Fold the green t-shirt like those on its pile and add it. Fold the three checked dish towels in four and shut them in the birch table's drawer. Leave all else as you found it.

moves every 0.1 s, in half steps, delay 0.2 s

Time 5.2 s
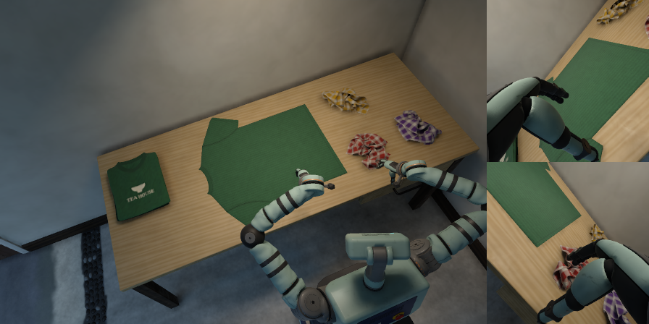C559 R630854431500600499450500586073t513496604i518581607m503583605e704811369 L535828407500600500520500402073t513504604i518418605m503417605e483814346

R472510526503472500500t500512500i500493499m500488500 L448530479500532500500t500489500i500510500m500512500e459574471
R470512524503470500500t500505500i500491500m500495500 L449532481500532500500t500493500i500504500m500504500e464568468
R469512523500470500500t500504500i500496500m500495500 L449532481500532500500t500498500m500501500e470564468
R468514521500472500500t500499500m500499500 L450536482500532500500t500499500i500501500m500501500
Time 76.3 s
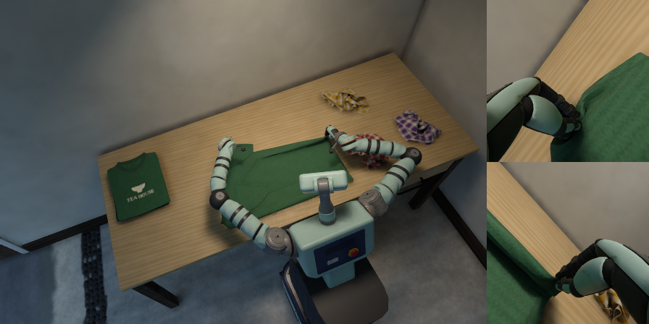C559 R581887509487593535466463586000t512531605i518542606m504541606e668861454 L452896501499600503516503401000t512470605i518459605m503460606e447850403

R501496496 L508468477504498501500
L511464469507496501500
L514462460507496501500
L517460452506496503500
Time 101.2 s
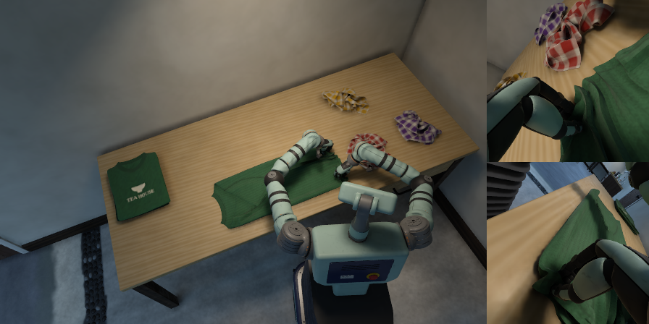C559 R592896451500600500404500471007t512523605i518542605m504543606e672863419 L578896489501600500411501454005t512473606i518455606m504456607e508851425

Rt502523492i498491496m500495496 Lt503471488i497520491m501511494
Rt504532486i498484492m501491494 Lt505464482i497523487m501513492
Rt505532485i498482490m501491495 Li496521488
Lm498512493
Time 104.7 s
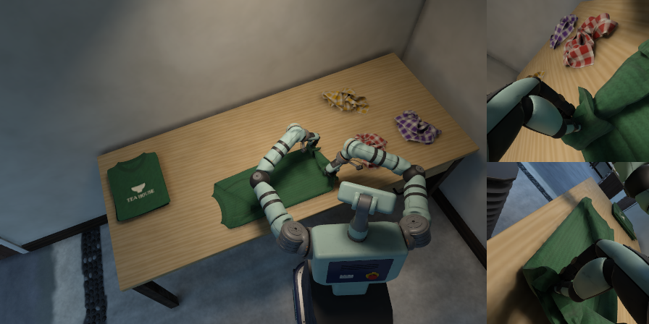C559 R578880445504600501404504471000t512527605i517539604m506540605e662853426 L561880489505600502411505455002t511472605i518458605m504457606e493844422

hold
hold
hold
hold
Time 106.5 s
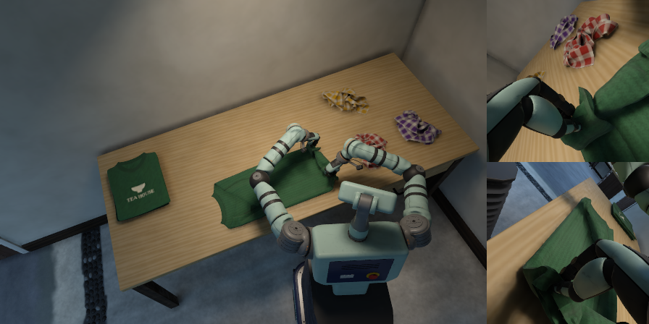C559 R575877444504600502404504471000t512528605i517539604m506540605e659850428 L558876488507600503411507454002t511472605i518458605m504457606e488842420

R452450478500502497500 L450450479503498491500
R453450479500504497500 L452450481501498493500
R452450478501504499500 L450450479501498493500
R452450478501502499500 L450450479501498493500
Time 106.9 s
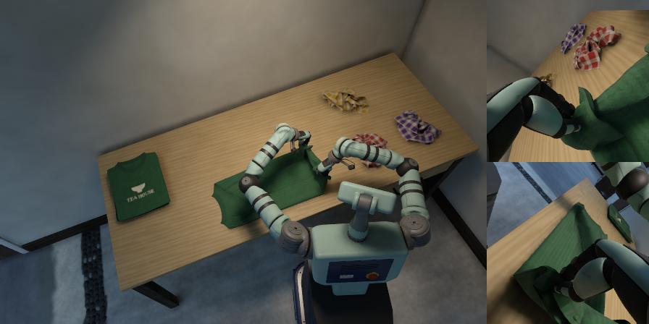C559 R564866439507600502404507474000t512528605i517539604m506540605e649840431 L547866484513599505413514452002t511472605i518458605m504457607e477839413

R452450478501502499500 L452452478503496491500
R452452478503504497500 L450452476503496491500
R452454478 L450452476503498491500
R453452476501502499500 L452452478503500491500
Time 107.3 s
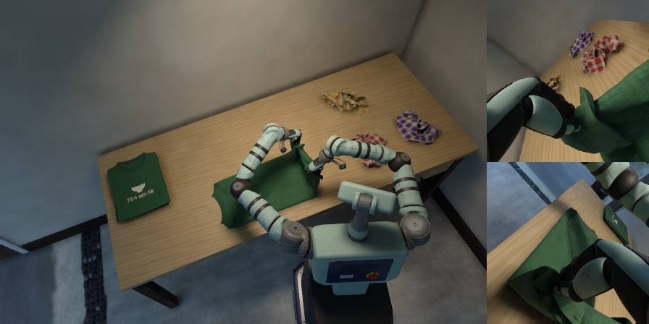C559 R553856435509600503403509476000t512528605i517539604m506540605e638830432 L536856480518598508415520451002t511472605i518458605m504457607e469835406

R453452476501502499500 L450454479501500493500
R452454478501502499500 L449454478501498493500
R450454476501502499500 L450454476503498491500e477480469
R450454476501502499500 L450452476503498491500
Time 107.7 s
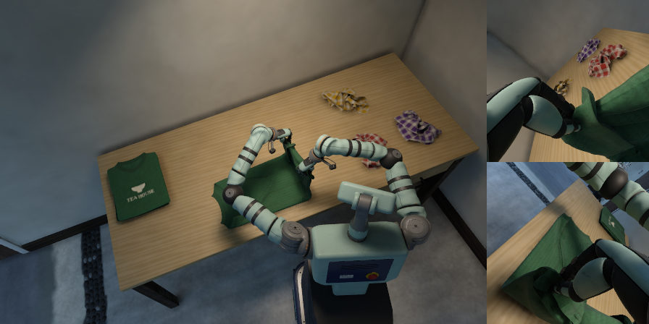C559 R542846430511599504403512478000t512528605i517539604m506540605e626821430 L524846476524597510417526450002t511472605i518458605m504456607e462832398

R450454476504502499500 L450454476503498491500
R455458478 L455458478503498491500
R472472486 L472474486
R494488494500500500500 L491490494
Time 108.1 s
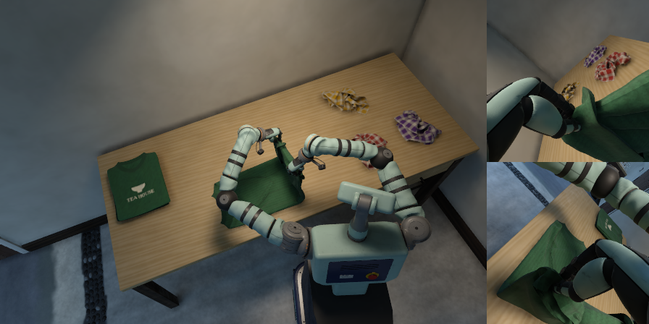C559 R530836425513599505403514479000t512528605i517539604m506540605e614812425 L513836471530594513420533450002t510472605i518458605m504456607e457828390

hold
R506498500 L504496499500500500500
L503496497
hold
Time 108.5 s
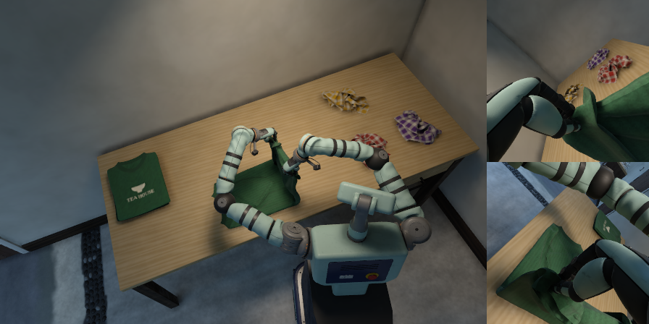C559 R528834425513599505403514479000t512528605i517539604m506540605e613811424 L510834470532594513421534449002t511471605i518458605m504456607e457828390

hold
R503498497
hold
hold
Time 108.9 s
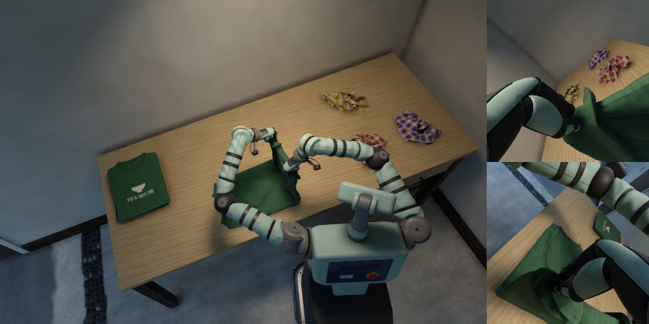C559 R528834424513599505403514479000t512528605i517539604m506540605e613811424 L510834470532594513421534449002t511471605i518458605m504456607e457828390

L503496497
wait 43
Lt506466483
hold
hold
hold
hold
hold
hold
hold
hold
hold
hold
hold
hold
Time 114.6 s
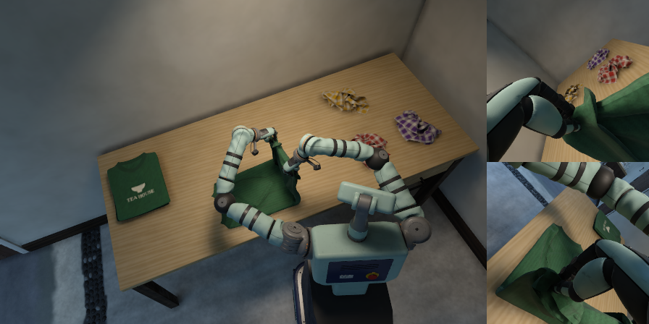C559 R528834425513599505403514479000t512528605i517539604m506540605e613811424 L510834470532594513421534449002t510471605i518458605m504456607e457828390

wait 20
R504496499 L504496499 B500501500
R507496499 L506496497 B499502499
L504498499 B499502499
R506498497 L504496499 B499503499
R508496500 L508496500 B498504499
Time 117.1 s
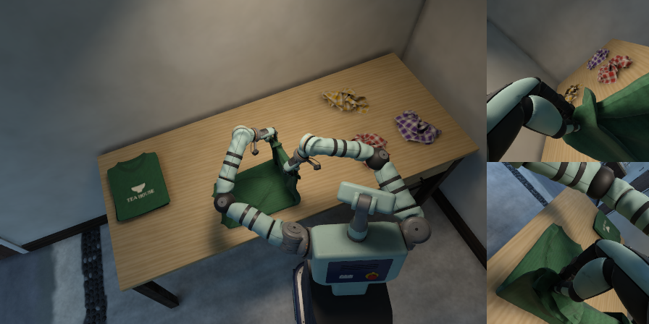C559 R528834425513599505403514479000t512528605i517539604m506540605e613811424 L510834470532594513421534450002t510471605i518458605m504456607e457828390

R509496503 L508496500 B498504499
R508496500 L508496500 B498504499
R511498500 L511496500500498500500 B498505499
R513498501 L513496501 B497506498
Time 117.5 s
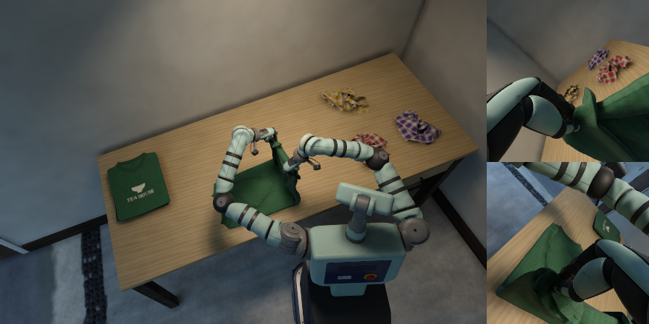C559 R528834425513599505403514480000t512528605i517539604m506540605e613812424 L510834470532594513420534450002t510471605i518458605m504456607e456828390

R513496501 L510496501 B497506498
R514496503500498500500 L510496501 B497507498
R516496504 L513496501 B497508498
R514498506 L514498503 B496508498
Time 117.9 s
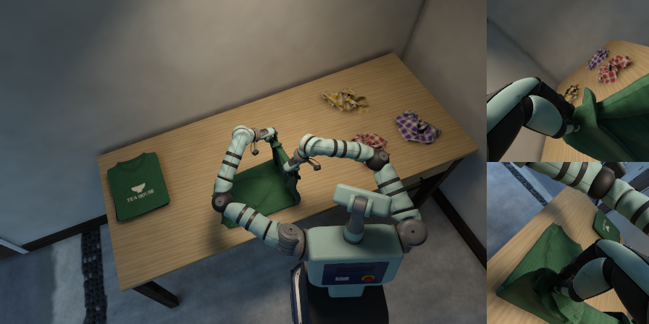C559 R528834424513599505403514480000t512528605i517539604m506540605e613812423 L511834470532594513421534449002t510471605i518458605m504456607e454828391

R514498503 L513496504501498499500 B496508498
R517496503 L516494504 B496509498
R518496504500498500500 L517496503500498500500 B496510497
R517498506 L516498504 B496510497
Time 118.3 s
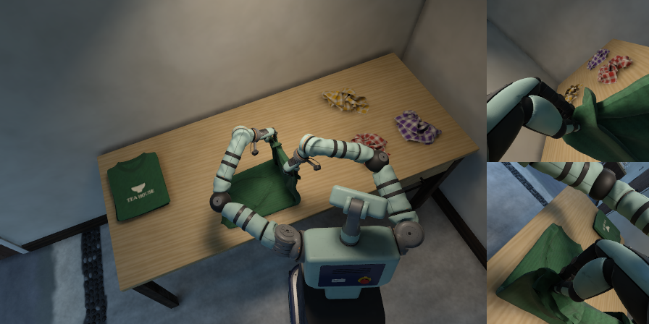C559 R528834424513599505403514480000t512528605i517539604m506540605e612812422 L511834470532594513421534449002t510471605i518458605m504456607e452828392

R517496506 L516496504 B495510497
R520496506500498500500 L518496504 B495511497
R521496504 L520496503501498501500 B495512497
R521498507 L518496504 B495512497
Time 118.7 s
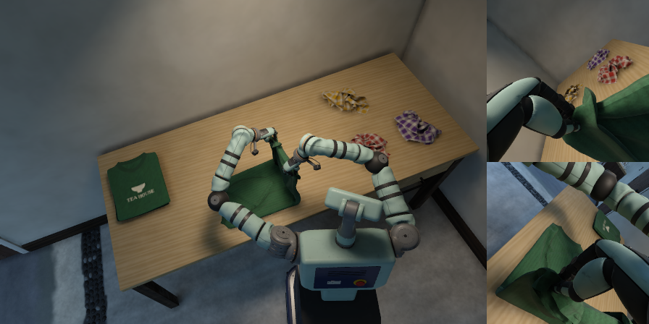C559 R528834425513599505403514479000t512528605i517539604m506540605e612813421 L511834470532594512421534449002t510471605i518458605m504456607e449829393

R521498507 L517496506501498499500 B494512496
R523496505500498500500 L518496507 B494512496
R524496507 L523496505500498500500 B494513496
R524496507500498500500 L523496505 B494514497
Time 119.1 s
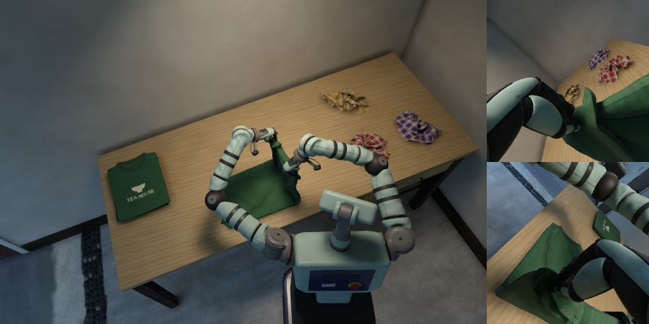C559 R528835424513599505403514480000t512528605i517539604m506540605e611814419 L511834470532594513421534449002t510471605i518458605m504456607e446829394

R523496508 L521496507500498500500 B494514497
R523496508501498499500 L518496507 B494514496
R526498508 L521496507 B494514496
R526498508500498500500 L524496507500498500500 B494514496
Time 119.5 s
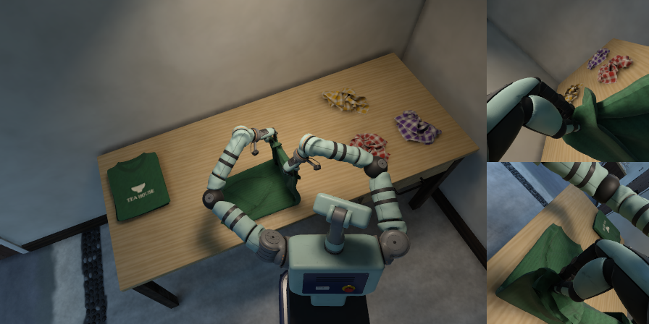C559 R528834425513599505403514479000t512528605i517539604m506540605e610815416 L510834470532594513421534449002t510471605i518458605m504456607e444829395

R526496508 L524498507 B493515496
R526496508500498500500 L521496507501498499500 B493515496
R524496507 L521494507503498500500 B493515495
R526498508500498500500 L524496507501498501500 B493515495
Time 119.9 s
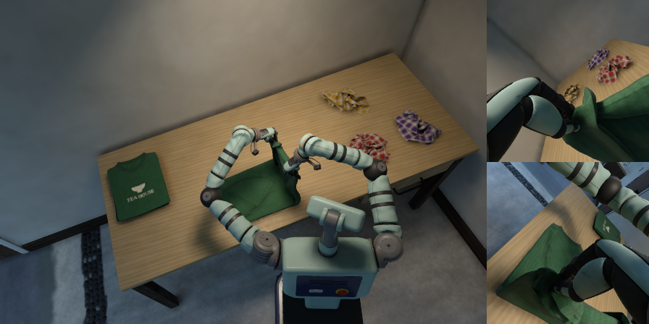C559 R528834425513599505403514479000t512528605i517539604m506540605e609816413 L510834470532594513421534449002t510471605i518458605m504456607e441829397

R528498508 L524498507500498500500 B493516496
R528496508500498500500 L524496507500498500500 B493516496
R526496508 L523496508 B493516496
R527496510500498500500 L524496507501498499500 B493516496
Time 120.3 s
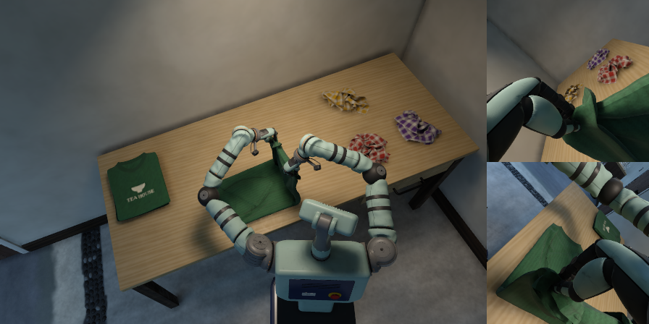C559 R528834424513599505403514479000t512528605i517539604m506540605e608816409 L510834470532594513421534449002t510471605i518458605m504456607e438829398

R527496510 L524496507 B493516495
R527498510500498500500 L524496507500498500500 B493516495
R527498510 L524496507500496500500 B493515496
R527496510500498500500 L523496508 B493515496
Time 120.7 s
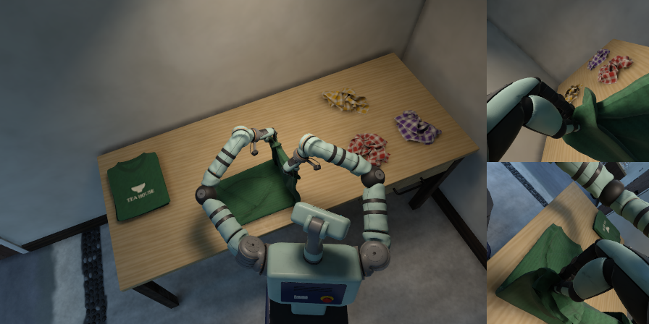C559 R528834425513599505403514479000t512528605i517539604m506540605e606817405 L510834470532594513421534449002t510471605i518458605m504456607e436829400

R528496508 L526496508 B493516495
R528498508501498499500 L524496507501498501500 B493516495
R526498508 L521498507 B493516496
R526496508500498500500 L523496508500498500500 B493516496
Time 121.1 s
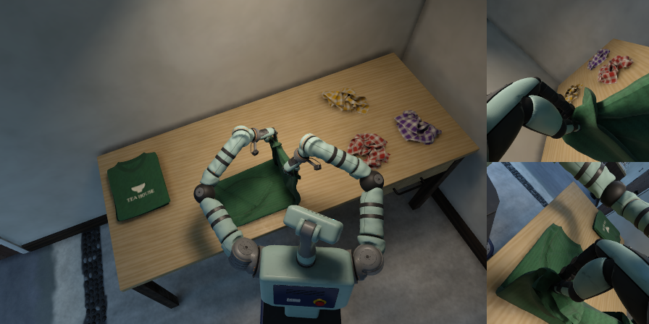C559 R528835425513599505403514479000t512528605i517539604m506540605e604818401 L510834470532594513421534449002t510471605i518458605m504456607e434828401

R526496508 L524496507e521492513 B493515496
R526496508500498500500 L524496507501498499500e520494511 B494515496
R526496508 L524496507 B494515496
R524496510500498500500 L521496507500498500500 B493515495
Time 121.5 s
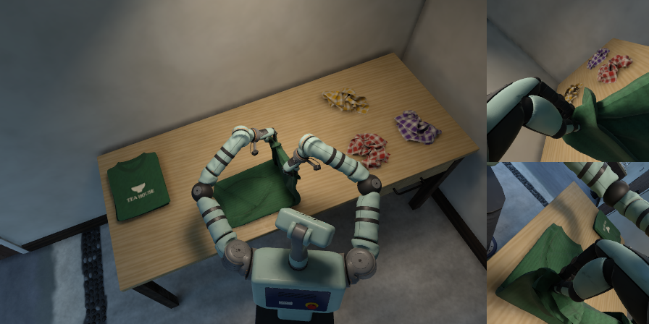C559 R528834424513599505403514479000t512528605i517539604m506540605e601819397 L510834470532594513421534449002t510471605i518458605m504456607e432827402

R523498508 L520496506 B493515496
R523496505 L521494504501498501500 B494515496
R524498507501498499500 L520496506 B494514496
R524498510 L520498508501498499500 B494513496
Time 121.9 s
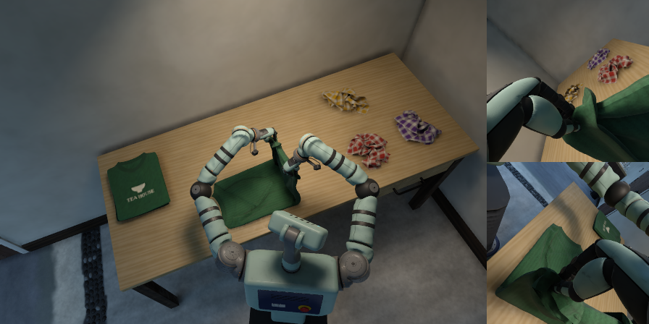C559 R528834424513599505403514479000t512528605i517539604m506540605e598819393 L510834469532594513421534449002t510471605i518458605m504456607e431826403

R523498508500498500500 L521498507501498499500 B494513496
R523496505 L520496506500498500500 B494513496
R521496507 L518496504500498500500 B494513497
R520496506500498500500 L518496504 B494513497
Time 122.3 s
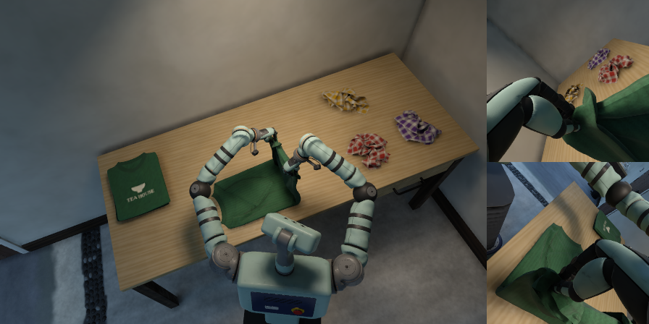C559 R528834425513599505403514479000t512528605i517539604m506540605e596819390 L510834470532594513421534449002t510471605i518458605m504456607e430826404

R520498506 L517496506500498500500 B495512496
R517498506 L516496504 B495512496
R518498507 L517496506501498499500 B495511497
R517496506500498500500 L516496504 B495511497
